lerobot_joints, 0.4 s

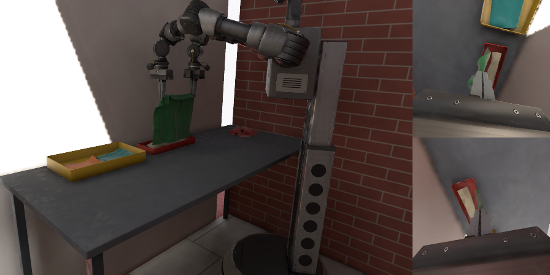R joints 112 22 -110 107 -72 15 114, 508 -155 297, 2 3 -100, -86 51 0, 2. L joints 109 -6 -120 59 -70 34 36, 617 33 297, -2 -3 -100, 86 -50 0, 1. Torso joints 803. Base. Camera 178 1352 448, 16 -96 -25, -98 -17 4
{"right_j1.pos": 111.8, "right_j2.pos": 22.1, "right_j3.pos": -109.8, "right_j4.pos": 106.8, "right_j5.pos": -71.8, "right_j6.pos": 15.2, "right_j7.pos": 114.4, "right_grip.pos": 2, "left_j1.pos": 108.8, "left_j2.pos": -5.7, "left_j3.pos": -120.4, "left_j4.pos": 58.9, "left_j5.pos": -69.8, "left_j6.pos": 34.1, "left_j7.pos": 35.6, "left_grip.pos": 1, "t1.pos": 803.0, "forward.pos": 0.0, "left.pos": 0.0, "turn_left.pos": 0.0}

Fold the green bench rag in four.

{"right_j1.pos": 111.2, "right_j2.pos": 21.9, "right_j3.pos": -109.8, "right_j4.pos": 107.1, "right_j5.pos": -71.6, "right_j6.pos": 14.6, "right_j7.pos": 114.9, "right_grip.pos": 0, "left_j1.pos": 108.4, "left_j2.pos": -5.1, "left_j3.pos": -119.9, "left_j4.pos": 60.2, "left_j5.pos": -69.6, "left_j6.pos": 33.0, "left_j7.pos": 36.3, "left_grip.pos": 0, "t1.pos": 802.9, "forward.pos": -0.2, "left.pos": 0.0, "turn_left.pos": 0.0}
